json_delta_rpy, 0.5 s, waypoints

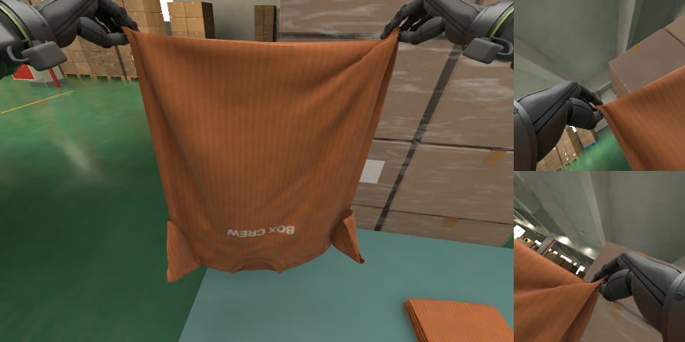R 558 -272 802, 77 38 -51, 51 11 85, 0, tips 7 44 100, 19 44 105, 2 50 107, -10 40 103, -23 42 92. L 559 152 801, 73 -44 -52, -51 16 -85, 0, tips 13 -44 100, 18 -52 106, 2 -44 104, -11 -42 103, -23 -43 92. Base. Head -5 34. Camera 142 -8 827, 82 -7 -56, -9 -100 0

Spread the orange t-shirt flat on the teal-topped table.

{"right": {"position": {"x": 0.3, "y": -2.8, "z": 0.5}, "rotation": {"roll": 0.1, "pitch": 0.2, "yaw": -2.2}, "thumb": {"thumb_x": 10.0, "thumb_y": 23.6, "thumb_z": -15.9}, "index": {"index_x": -3.2, "index_y": -18.0, "index_z": -9.4}, "middle": {"middle_x": 2.0, "middle_y": -14.5, "middle_z": -7.9}, "little": {"little_x": 0.1, "little_y": 0.0, "little_z": 0.0}}, "left": {"position": {"x": 0.2, "y": 2.5, "z": 0.3}, "rotation": {"roll": 0.0, "pitch": 0.0, "yaw": 2.0}, "thumb": {"thumb_x": 4.5, "thumb_y": -21.9, "thumb_z": -14.9}, "index": {"index_x": -1.5, "index_y": 23.4, "index_z": -10.5}, "middle": {"middle_x": 1.5, "middle_y": 7.8, "middle_z": -4.1}, "ring": {"ring_x": 0.0, "ring_y": 0.1, "ring_z": 0.0}, "little": {"little_x": 0.1, "little_y": 0.0, "little_z": 0.0}}}
